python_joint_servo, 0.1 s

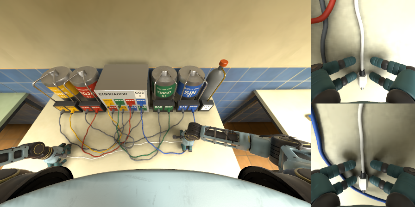R joints 31 51 -84 109 40 -66 67, 296 -189 -8, 0 1 -100, 100 0 0, 25, tips 19 -21 108, 19 21 108, -19 21 108, -19 -21 108. L joints 26 89 -92 85 99 -24 -17, 207 560 -8, 0 0 -100, -99 12 0, 25, tips 18 21 108, 19 -21 108, -19 -21 109, -19 21 109. Torso joints 868. Base. Head 0 56. Camera 121 0 716, 56 0 -83, 0 -100 0
right.servo_j([0.543, 0.896, -1.460, 1.908, 0.695, -1.158, 1.164])
right.gripper.move(0.025)
right.move_thumb(0.019, -0.021, 0.108)
right.move_index(0.019, 0.021, 0.108)
right.move_middle(-0.019, 0.021, 0.108)
right.move_ring(-0.019, -0.021, 0.108)
left.servo_j([0.461, 1.557, -1.609, 1.486, 1.725, -0.426, -0.290])
left.gripper.move(0.025)
left.move_thumb(0.018, 0.021, 0.108)
left.move_index(0.019, -0.021, 0.108)
left.move_middle(-0.019, -0.021, 0.109)
left.move_ring(-0.019, 0.021, 0.109)
torso.move(0.868)
base.move(0.000, 0.000, 0.000)
head.move(0.000, 0.977)

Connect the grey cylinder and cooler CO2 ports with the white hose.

right.servo_j([0.541, 0.891, -1.462, 1.897, 0.696, -1.154, 1.161])
right.gripper.move(0.018)
right.move_thumb(0.019, -0.017, 0.109)
right.move_index(0.019, 0.017, 0.109)
right.move_middle(-0.019, 0.017, 0.109)
right.move_ring(-0.019, -0.017, 0.109)
left.servo_j([0.460, 1.550, -1.610, 1.479, 1.729, -0.425, -0.293])
left.gripper.move(0.018)
left.move_thumb(0.018, 0.017, 0.109)
left.move_index(0.019, -0.017, 0.109)
left.move_middle(-0.019, -0.017, 0.110)
left.move_ring(-0.019, 0.017, 0.109)
torso.move(0.867)
